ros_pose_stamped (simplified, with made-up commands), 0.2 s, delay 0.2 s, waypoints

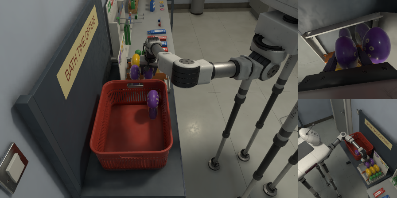R 597 -413 108, 3 -29 -96, 94 -32 13, 59. Base. Camera 908 552 839, -22 -70 -68, -95 33 -2
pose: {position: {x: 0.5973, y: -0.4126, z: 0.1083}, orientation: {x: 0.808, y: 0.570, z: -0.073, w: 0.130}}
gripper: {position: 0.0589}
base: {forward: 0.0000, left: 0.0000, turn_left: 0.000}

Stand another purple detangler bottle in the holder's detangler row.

pose: {position: {x: 0.5974, y: -0.4128, z: 0.1080}, orientation: {x: 0.810, y: 0.567, z: -0.075, w: 0.129}}
gripper: {position: 0.0649}
